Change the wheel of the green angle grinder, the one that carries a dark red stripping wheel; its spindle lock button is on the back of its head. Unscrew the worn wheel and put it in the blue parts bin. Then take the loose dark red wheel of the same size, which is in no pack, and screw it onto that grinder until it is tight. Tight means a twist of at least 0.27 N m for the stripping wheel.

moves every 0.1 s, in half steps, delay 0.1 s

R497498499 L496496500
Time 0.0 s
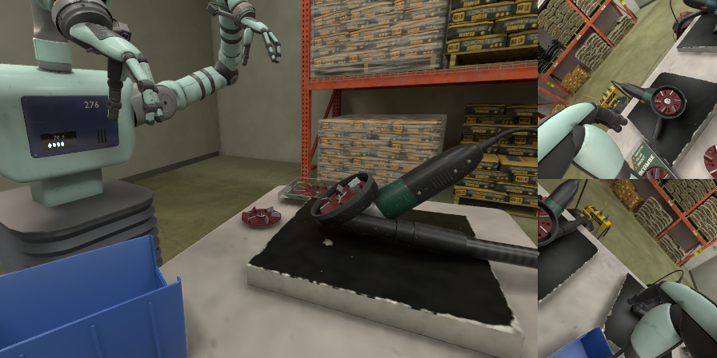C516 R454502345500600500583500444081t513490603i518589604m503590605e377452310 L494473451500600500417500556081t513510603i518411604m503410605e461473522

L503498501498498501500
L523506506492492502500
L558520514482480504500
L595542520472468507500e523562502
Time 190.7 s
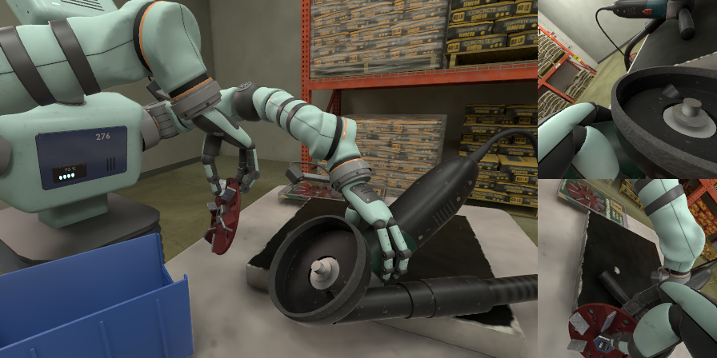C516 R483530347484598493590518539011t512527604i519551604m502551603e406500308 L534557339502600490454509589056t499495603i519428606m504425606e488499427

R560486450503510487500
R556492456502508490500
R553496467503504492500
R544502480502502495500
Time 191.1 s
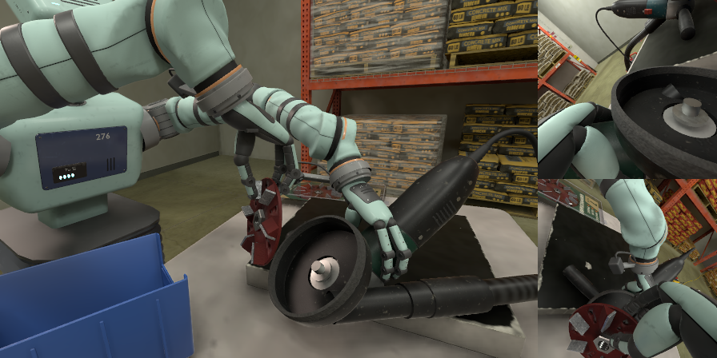C516 R498527335492600498594508533011t512527604i519551604m502551603e411502313 L534557339502600490454509589056t499495603i519428606m504425606e488499427

R535508489
R526508494
R516504496
hold
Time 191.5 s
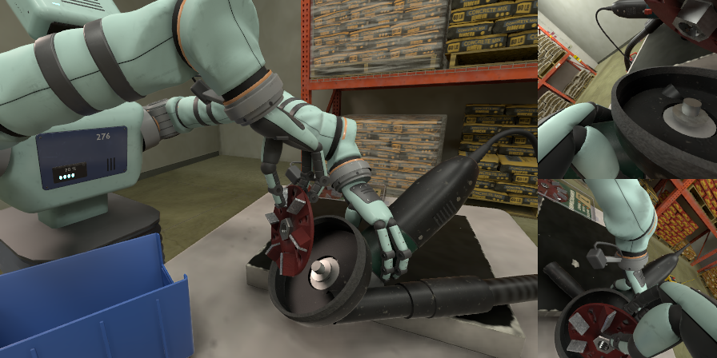C516 R505529332493600499594507533011t512527604i519551604m502551603e416503319 L534557339502600490454509589056t499495603i519428606m504425606e488499427

hold
R498496501
Rt504533483i497483493m502487494
hold
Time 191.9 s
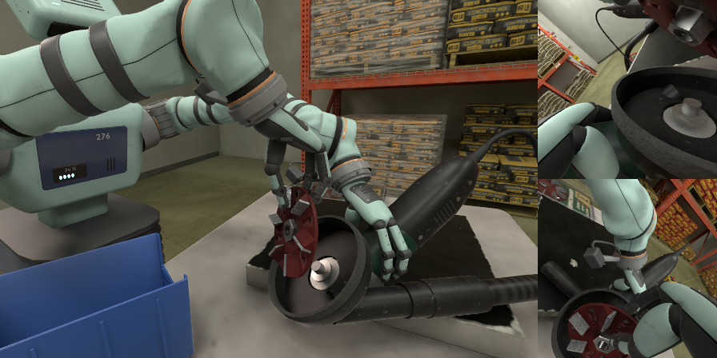C516 R506529332493600498594507533011t512527604i519551604m502551603e417503320 L534557339502600490454509589056t499495603i519428606m504425606e488499427

hold
hold
R498498501
hold
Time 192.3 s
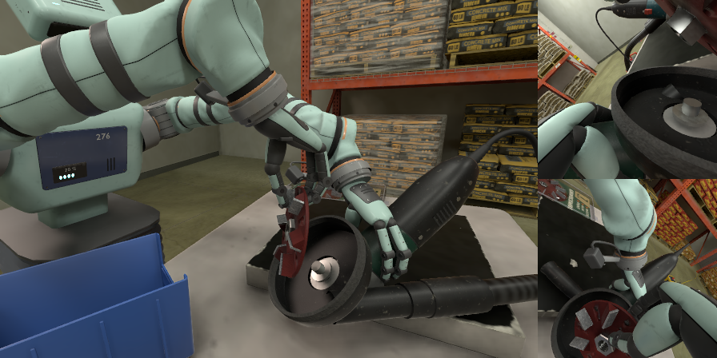C516 R506529332494600498594507533010t515528604i513552604m502550602e417503320 L534557339502600490455509589056t499495603i519428606m504425606e488499427

hold
Rt500532483m502490495
hold
hold
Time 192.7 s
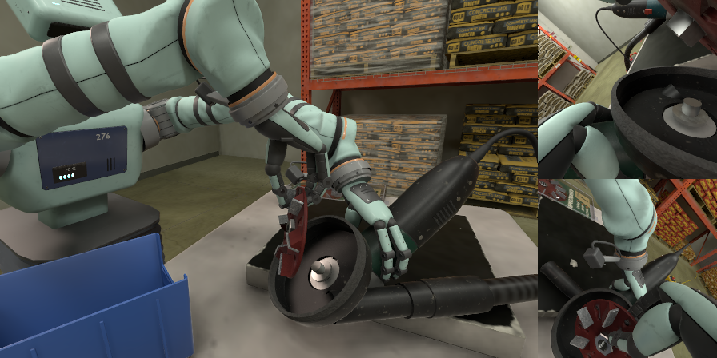C516 R506529332493600498594507533010t515528604i513552604m502549602e417503321 L534557339502600490455509589056t499495603i519428606m504425606e488499427

R498502501499496498500t499532483m501490496
R499510503499490498500 L495506503
R499516503500484500500 L496506504e503516496
R499520503500482500500t498532483 L496506506e504516498
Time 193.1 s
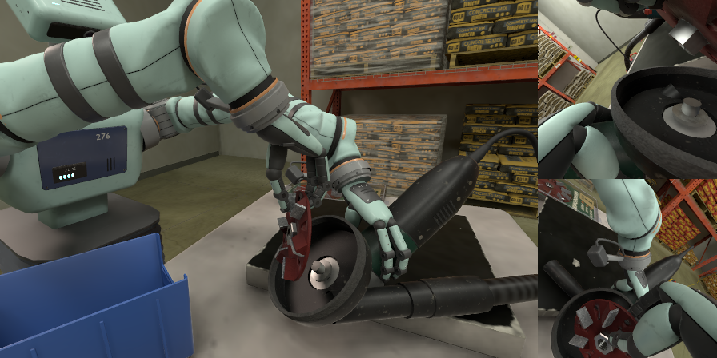C516 R507531332494600498592506538010t515528604i513552604m503550603e417504321 L534557339502600490455510589056t499495603i519427606m504425606e488499427

R498524505500480500500 L497506508e504516498
R501528506500480500500 L496506509e504516498
R504526507500486500500 Le502514499
R502524508500492500500
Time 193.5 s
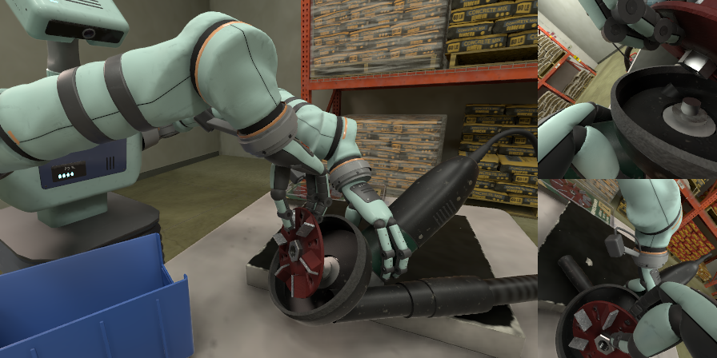C516 R508538333495600497586506551011t512528604i513552605m503551603e419506323 L534557339502600490455510589056t499494603i520427606m504425606e488499427

R501516506
R503510505
R500506504
R497502504
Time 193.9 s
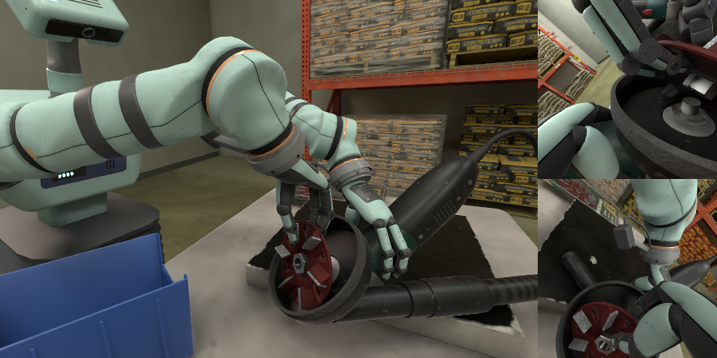C516 R509542333495600497585506553011t512528604i513552605m503551604e421508326 L534557339502599490455510589056t499494603i520427606m504425606e488498428

hold
hold
hold
Rt501531484i503481492m501487494
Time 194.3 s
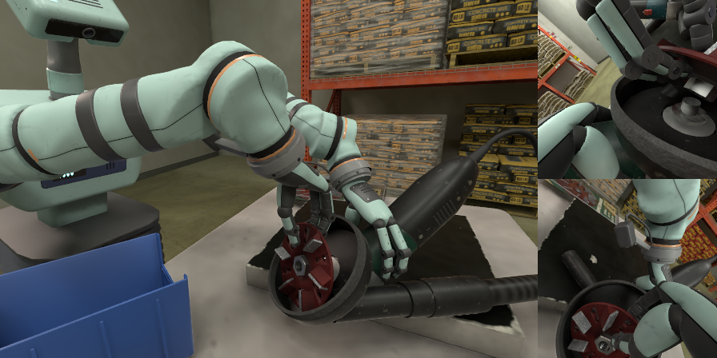C516 R509543333495600497585506552011t511528604i513552605m503552604e421509326 L534557339502599490455510589056t499494603i520427606m504425606e488498428

R496494504
R495494507
Lt512453487m500517497
hold
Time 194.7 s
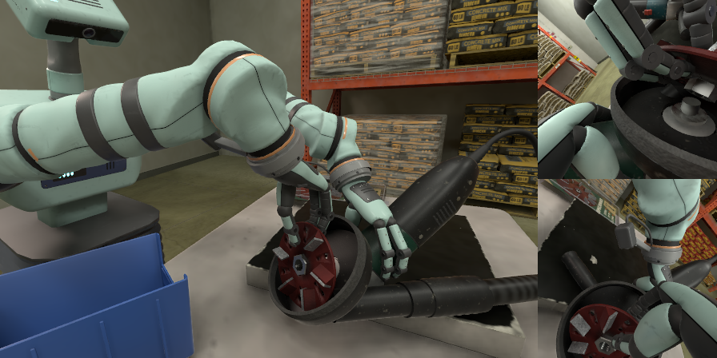C516 R509543334495600497585506552011t510528604i514552604m505552604e421509326 L534557339502599490455510589056t499494603i520427606m504425606e488498428

hold
R498496505499508503500
R501498506496514504500
R504500507495518507500
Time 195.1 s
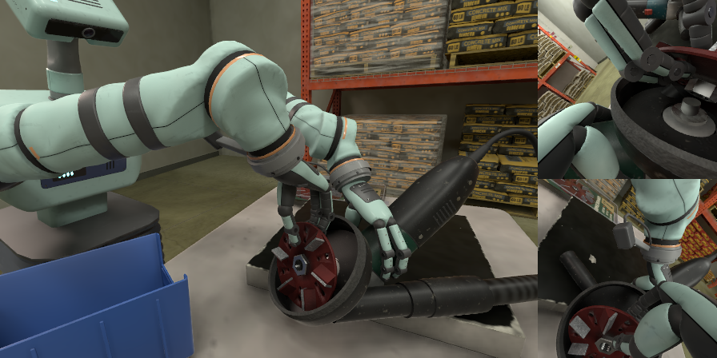C516 R509543334493600497587508549011t509528604i514551604m505552604e421509326 L534557339502599490455510589056t499494603i520427606m504425606e488498428

R504500507497522508500
R503500505496520506500t505531484m499486493
R500498504497514504500
R497496504
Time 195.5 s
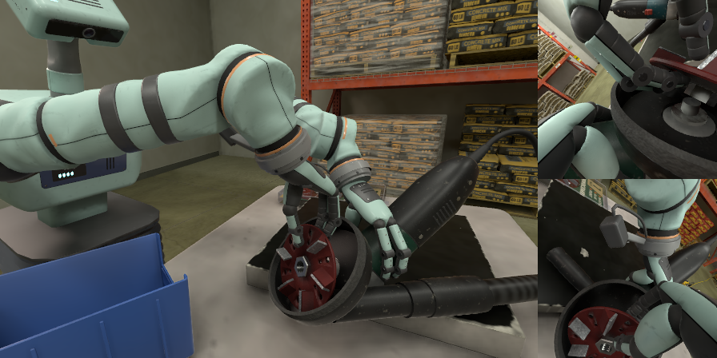C516 R511544334487599495592514536011t508528604i514551604m503552604e423507330 L534557339502599490455510589056t499494603i520427606m504425606e488498427

R497496504
hold
Rt507532484
R495498503t505525489i503485494m502490495
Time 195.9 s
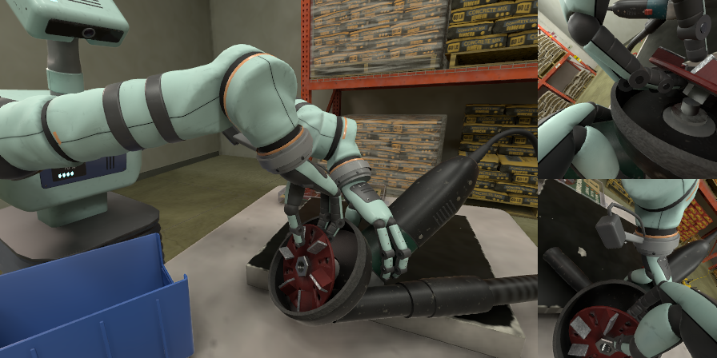C516 R511544335487599496593514534011t508528604i513551604m502552604e423507331 L534557339502599490455510589056t499494603i520427606m504425606e488498427

Rt501509498i501495499m501496499
R497498504t499500500i499500500m500501500
R498494505t499499500i499501500m499501500
R498488505500500496500t499499500i499502500m499502500
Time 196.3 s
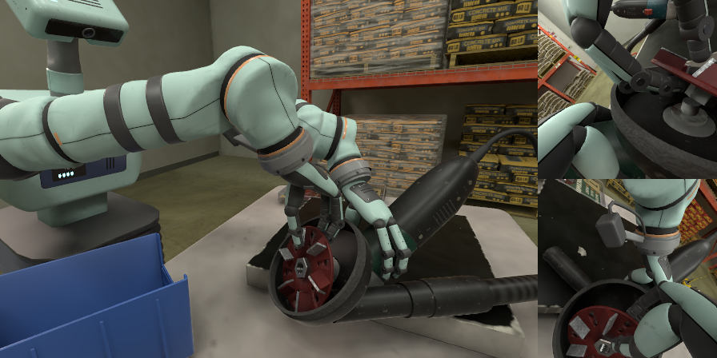C516 R511544335487599496593514534015t509525604i513552605m502553604e423507331 L534557339502599490455510589056t499494603i520427606m504425606e488498427

R500480504502500490500t499499499i500502500m499502500
R500476504506500486500t500494499i500506500m500506500
R500470504508500480500t502489500i502513500m500513500
R496466502509502478500t504490500i502515499m502511500
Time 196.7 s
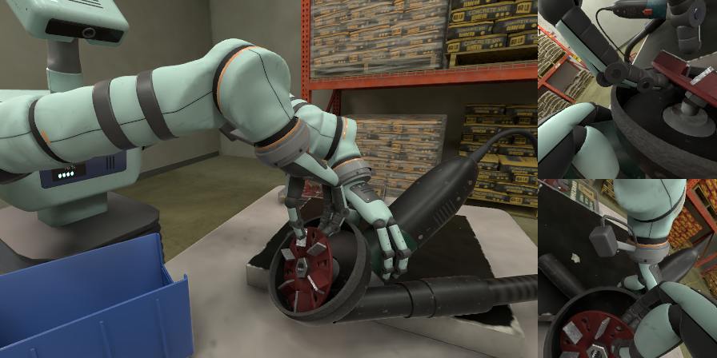C516 R512540335495600499594505535023t508522604i513558605m501558604e422507328 L534557339502600490455510589056t499494603i520427606m504425606e488498427

R488470499508502476500i504508500m502505501
R483474497508502476500i503500500
R483480497509502478500i502496501
R484484499507502483500t501500501m500499500
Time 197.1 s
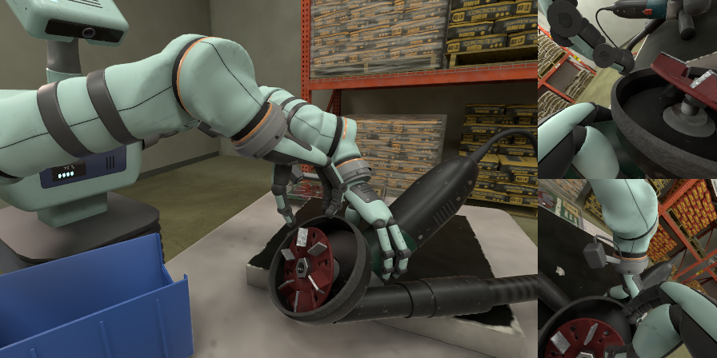C516 R511535335511599504594488533040t512514604i517568605m503566605e414510317 L534557339502600490455509589056t499494603i520427606m504425606e488498427

R489490501505500491500
hold
R499496503500500500500 L497506508
hold
R497498504500502500500
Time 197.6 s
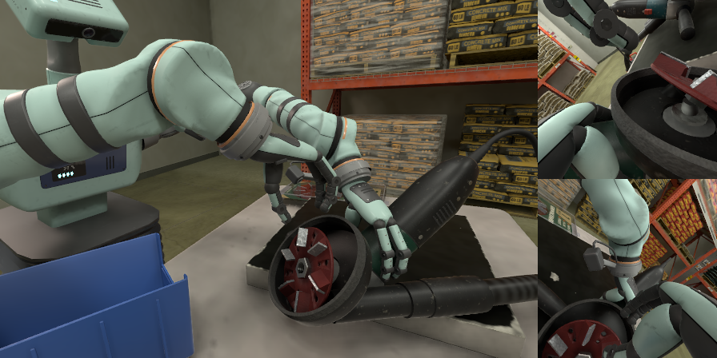C516 R510533334519598507593480532038t512514605i517564605m503565605e410513312 L534557339502600490455509589056t499494603i520427606m504425606e488499427

R494500501504506496500
R489502496510512488500
R486504494515516486500e469522469
R483508493517520485500e466524468 Le503516496
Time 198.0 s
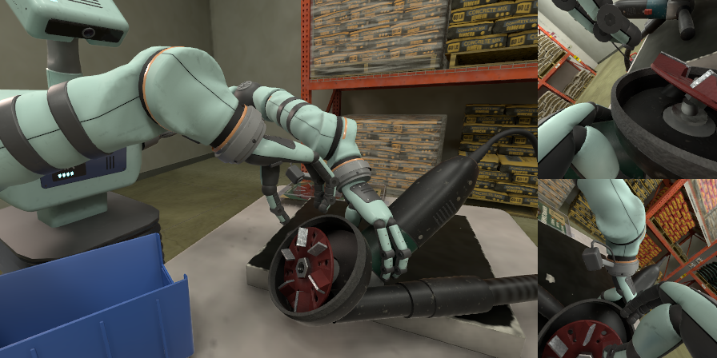C516 R509533334522597509593476528038t512514605i517564605m503565605e407515309 L534557339502600490455510589056t499494603i520427606m504425606e488499427

R481508494516522483500
R482504495516520483500
R482508495519520484500
R482508495519520484500
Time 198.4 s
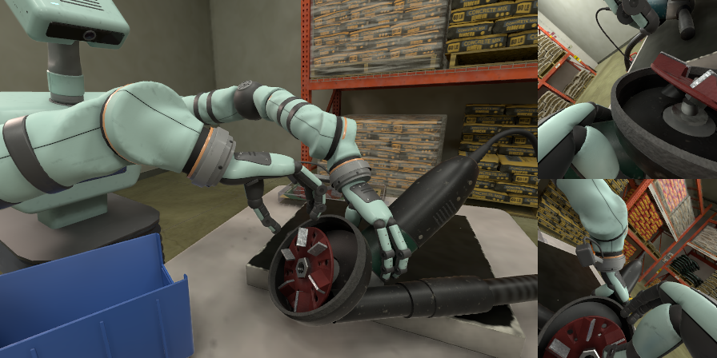C516 R506535332536592516592463510038t512514605i517564605m503565605e399520303 L534557339502600490455510589056t499494603i520427606m505425606e489498428

R482506495516520483500
R483508497516520483500
R485506496515518486500
R487504497512514488500
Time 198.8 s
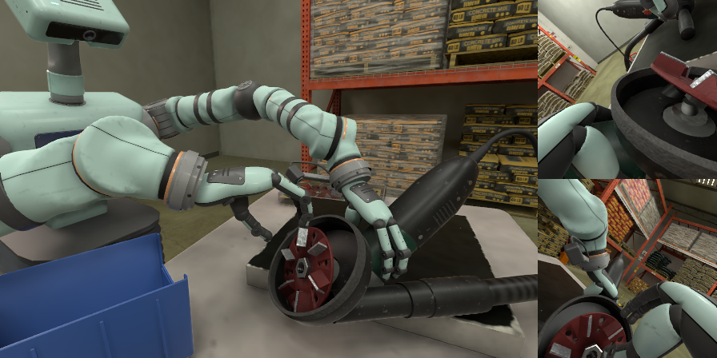C516 R503537330550584521587451490038t512514605i517564605m503565605e391529300 L534557339502600490455509589056t499494603i520427606m505425606e489498428

R494502501507508492500
hold
hold
hold
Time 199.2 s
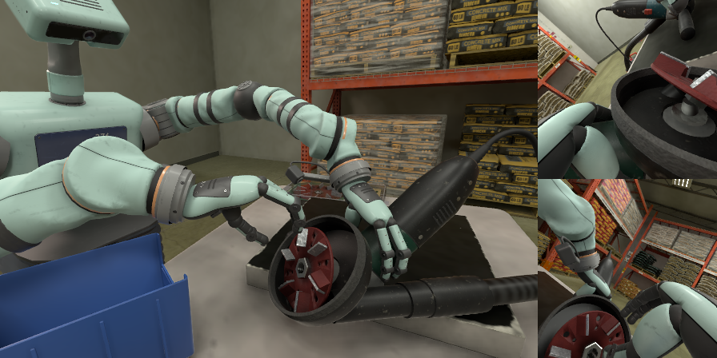C516 R501538330558578523581446479038t512514605i517564605m503565605e389535300 L534557339502600490455509589056t499494603i520427606m505425606e489499428

hold
hold
R502498504
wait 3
R500496504e502480495
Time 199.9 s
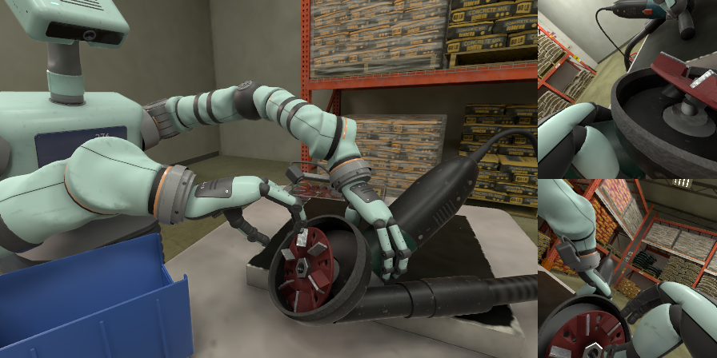C516 R501539330558578523581446479038t512514605i517564605m503565605e389535301 L534557339502600490455509589056t499494603i520427606m505425606e489499428

Re501446484
Re499424480
Re502420486
R499496503e504422491
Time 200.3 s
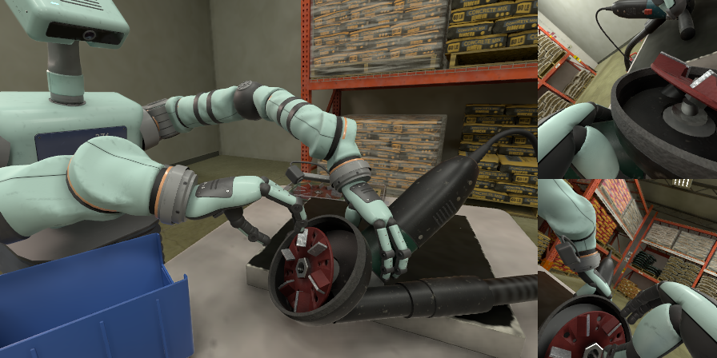C516 R501538330558578523581446479038t512514605i517564605m503565605e388525298 L534557339502600490455509589056t499494603i520427606m505425606e489499428

Re508428498
Re508432503
Re510436506
Re510456506
